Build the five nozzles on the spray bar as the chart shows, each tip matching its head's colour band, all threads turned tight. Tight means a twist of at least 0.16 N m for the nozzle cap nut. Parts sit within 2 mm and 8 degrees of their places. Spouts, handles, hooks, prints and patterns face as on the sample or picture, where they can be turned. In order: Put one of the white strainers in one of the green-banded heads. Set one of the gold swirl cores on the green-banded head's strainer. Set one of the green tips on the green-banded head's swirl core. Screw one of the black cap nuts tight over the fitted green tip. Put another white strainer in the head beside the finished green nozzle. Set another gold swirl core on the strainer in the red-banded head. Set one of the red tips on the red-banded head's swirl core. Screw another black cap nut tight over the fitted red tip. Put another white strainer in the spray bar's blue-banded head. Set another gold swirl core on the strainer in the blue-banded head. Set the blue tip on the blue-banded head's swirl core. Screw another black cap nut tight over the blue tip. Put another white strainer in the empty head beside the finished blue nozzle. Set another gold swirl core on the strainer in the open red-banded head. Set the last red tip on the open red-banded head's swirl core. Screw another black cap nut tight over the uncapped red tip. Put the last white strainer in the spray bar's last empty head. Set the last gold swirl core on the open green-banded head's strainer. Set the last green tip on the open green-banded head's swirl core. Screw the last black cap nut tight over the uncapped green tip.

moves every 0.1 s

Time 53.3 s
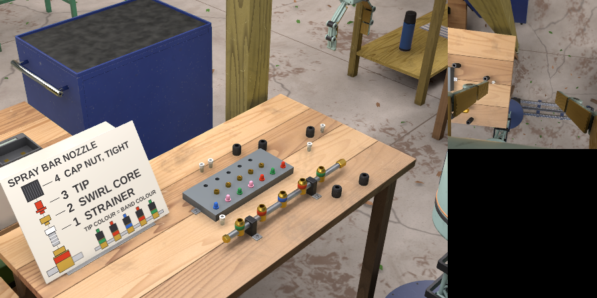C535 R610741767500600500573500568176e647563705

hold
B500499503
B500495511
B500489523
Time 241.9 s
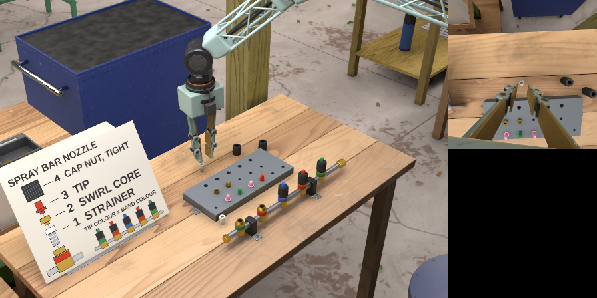C535 R483793667502600499582499558030e579639663

R493514506501490503500
R498508501501495502500
hold
hold
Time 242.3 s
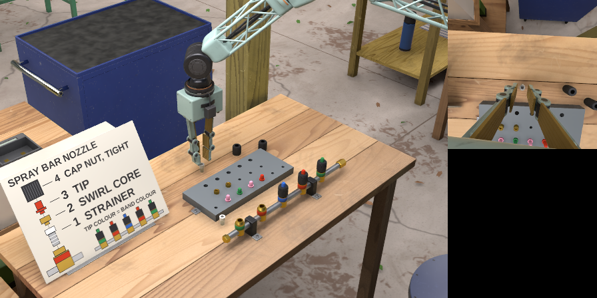C535 R482795668500600500578500563030e578642664

hold
R500506500
R500510500
R500511500
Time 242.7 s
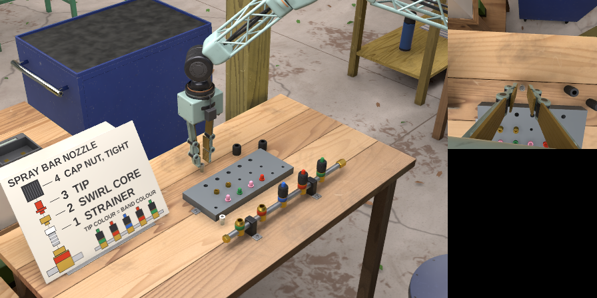C535 R482798668500600500578500563030e577643664

R500508500
R500505500
R500504500
R500503500
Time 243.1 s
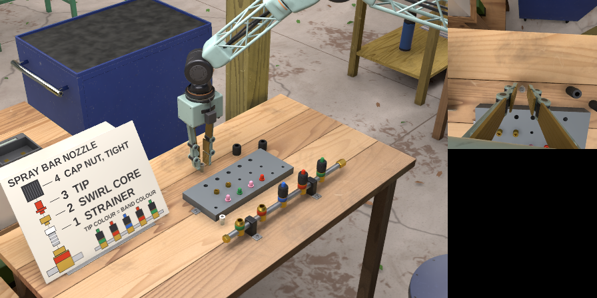C535 R482800668500600500578500563030e577645664

hold
R500500500500500500484
hold
hold
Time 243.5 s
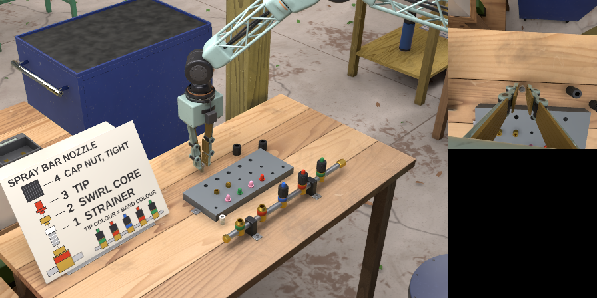C535 R482800668500600500578500563016e577645664

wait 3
R500500500500500500496
hold
hold
R500494500
R501486498
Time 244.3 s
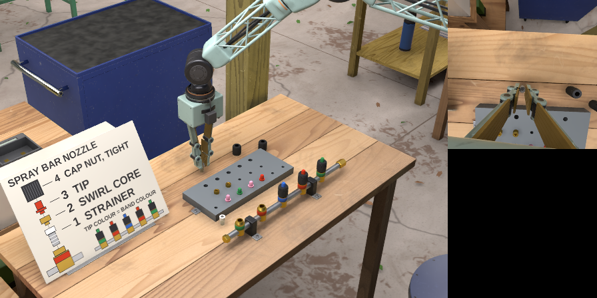C535 R482800668500600500578500563016e577644664

R505476492500499500500
R509471485
R517470475500499499500
R523472466500499499500
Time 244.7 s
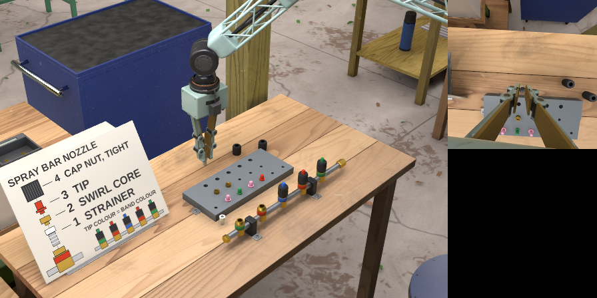C535 R486788661499600500577501564016e581633660

R527476459500498499500
R529480456500498498500
R530484455
R530486454499499498500
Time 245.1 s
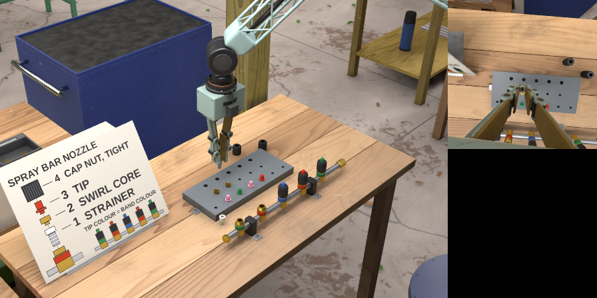C535 R499780643498600501576501565016e589617649

R531489453499498498500
R531491453
R531494453499499498500
R530495453499498498500
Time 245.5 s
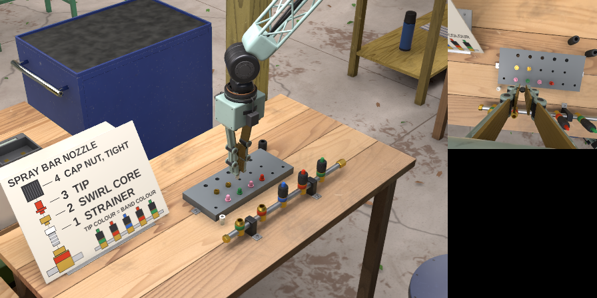C535 R512775624498600500574501567016e597608637

R530498454
R528501457500498498500
R524505465
R518507473499499499500
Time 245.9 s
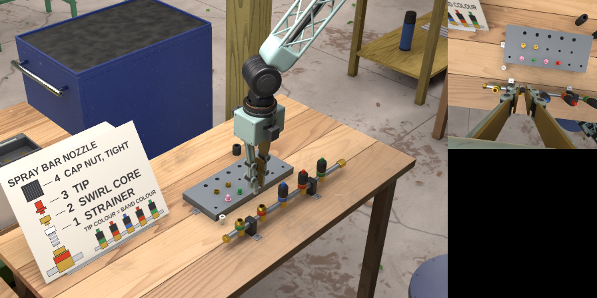C535 R525776606499600501573500569016e602604625

R511508483
R505509491
R502507497
hold
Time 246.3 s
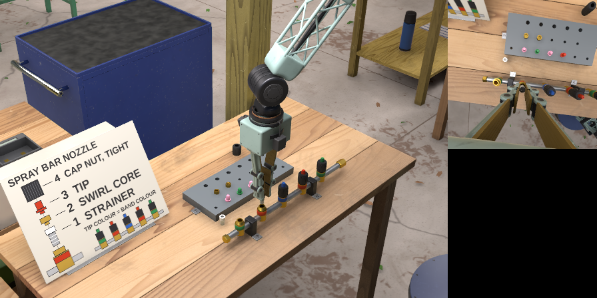C535 R528779601500600500572500569016e602605622

hold
R500500500500499500500
hold
hold
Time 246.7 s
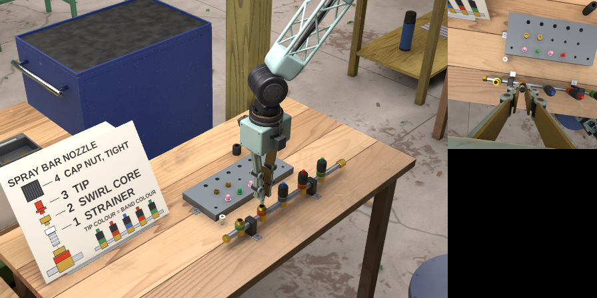C535 R528779601500600500572500570016e602605622

R500502500
R500505500
R500506499
R500506499
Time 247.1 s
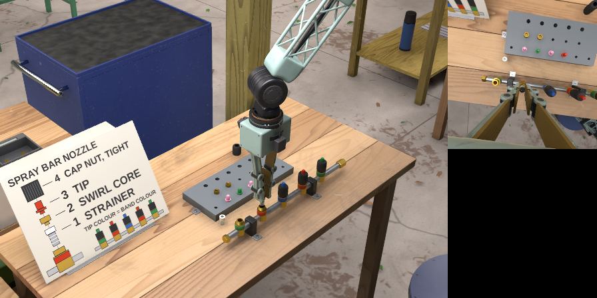C535 R528780601500600500572500570016e601606622

R500507500
R500509500
R500510500
R500509500
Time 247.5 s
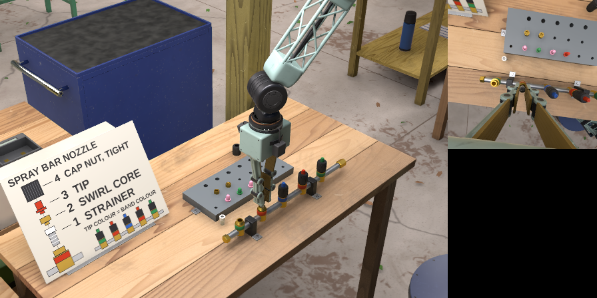C535 R528784601500600500572500570016e600608621

R500508500
R500507500
R500505500
hold
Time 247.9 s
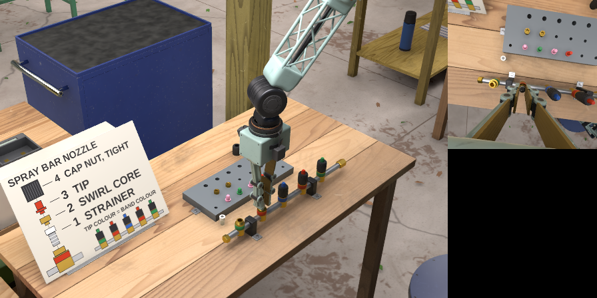C535 R528787601500600500572500570016e599610621

hold
R500501500500500500514
hold
hold
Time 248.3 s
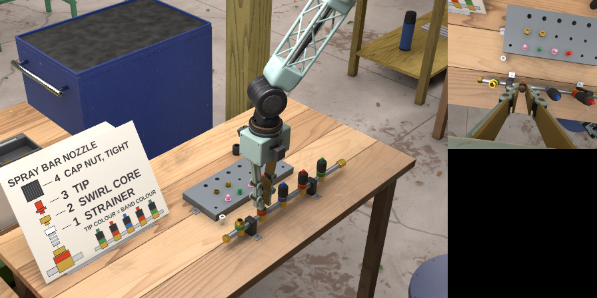C535 R528787601500600500572500570026e599610621

hold
hold
hold
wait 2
R499491501
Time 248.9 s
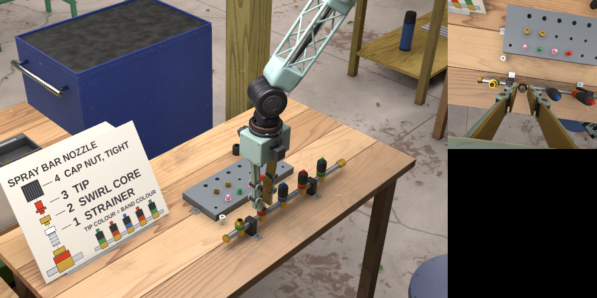C535 R528787601500600500572500570030e599610621

R498483505
R491482516
R483489528
R477497538
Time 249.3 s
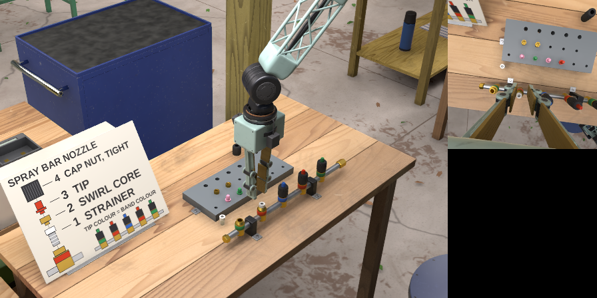C535 R523781609500600500572500570030e599607626

R476501542
R475507543
R475511542
R476515540
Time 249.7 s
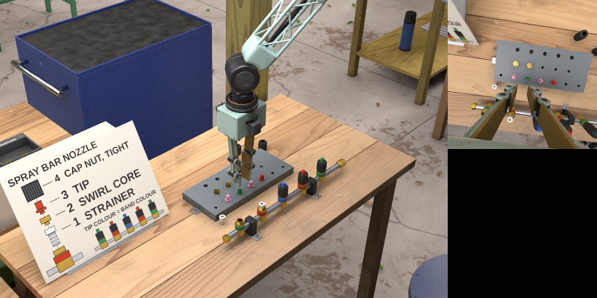C535 R512784627501600499572500570030e593613637

R477517539
R482519532
R486519524
R492517513
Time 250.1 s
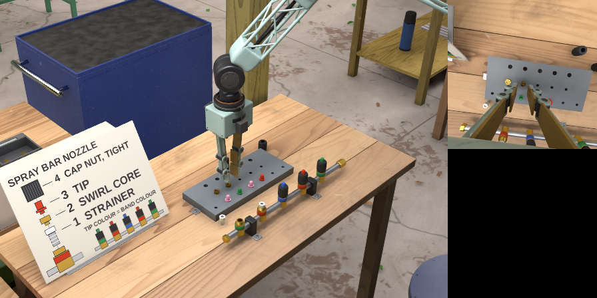C535 R505792639501600499572500570030e587622646

R496513506
R499507502
hold
hold
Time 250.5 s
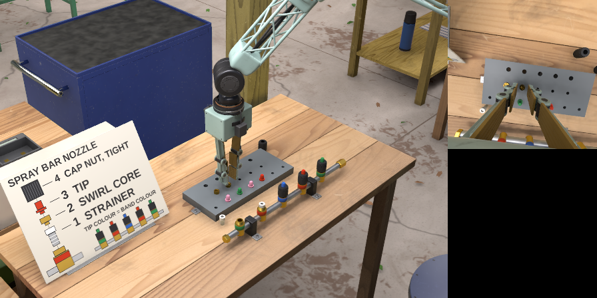C535 R504794640500600500572500570030e585625647

hold
R499505500
R500509500
R500511500
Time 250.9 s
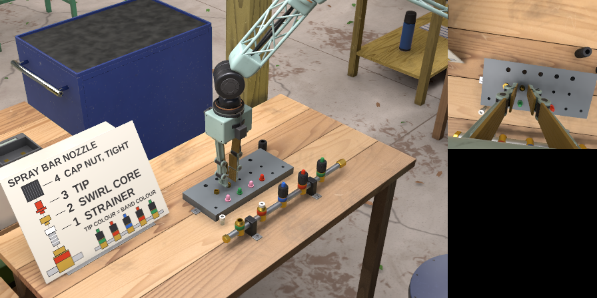C535 R504797640500600500572500570030e585626647

R500509500
R500506500
R500505500
hold
